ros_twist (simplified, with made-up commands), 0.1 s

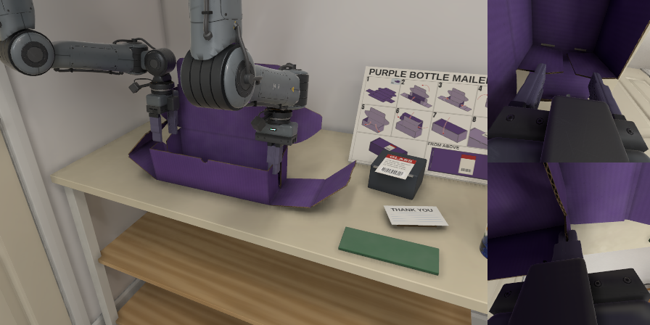R 271 -236 93, -18 -1 -98, 4 -100 0, 2. L 292 123 121, -10 0 -99, -99 -4 10, 67. Base. Camera -510 -564 567, 78 41 -47, 45 -89 -3

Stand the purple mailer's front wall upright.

right_twist: {linear: {x: 0.010, y: -0.002, z: -0.005}, angular: {x: 0.08, y: 0.10, z: -0.01}}
right_gripper: {position: 0.000}
left_twist: {linear: {x: 0.009, y: -0.004, z: -0.012}, angular: {x: 0.04, y: -0.35, z: -0.03}}
left_gripper: {position: 0.068}
cmd_vel: {linear: {x: 0.000, y: 0.000}, angular: {z: 0.00}}
